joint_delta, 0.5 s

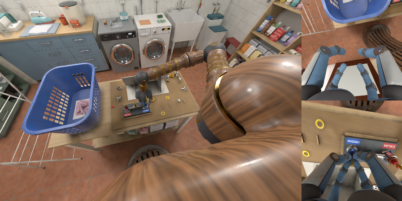R joints 53 82 -114 127 69 -76 40, 500 -189 921, 0 0 -100, 79 61 0, 13, tips 0 -15 180, 19 0 180, 1 18 180, -17 0 179. L joints 102 101 -65 131 115 -101 144, 385 480 1306, 0 0 -100, 34 -94 0, 60, tips 0 40 178, 40 0 178, 0 -40 179, -40 0 178. Torso joints 417. Base. Head -28 58. Camera 95 -31 1646, 46 -25 -85, -47 -88 0

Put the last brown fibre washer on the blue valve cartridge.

R500500500500500500500547t500473500i522500499m500524499r475500500 L500500500500500500500501t500500500i500500500m500499500r500500500 B500500500
